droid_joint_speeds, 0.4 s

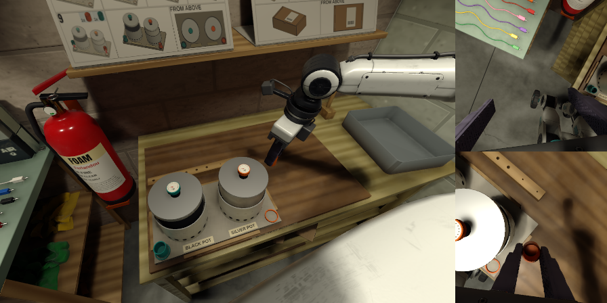R joints 105 74 -110 122 86 -74 24, 411 -313 916, 17 7 -98, 40 -91 1, 30. L joints 145 69 -111 106 -62 113 -115, 350 360 1158, 0 -1 -100, 42 -91 0, 128. Torso joints 360. Base. Head -26 47. Camera 142 -35 1329, 61 -30 -73, -44 -90 0

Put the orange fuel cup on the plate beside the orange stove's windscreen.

[-0.29, 0.37, -0.14, 0.58, -0.41, 0.19, -0.21, 0.80, 0.00, 0.00, 0.00, 0.00, 0.00, 0.00, 0.00, 0.00, 0.000, 0.000, 0.000, 0.000, 0.00, 0.00]
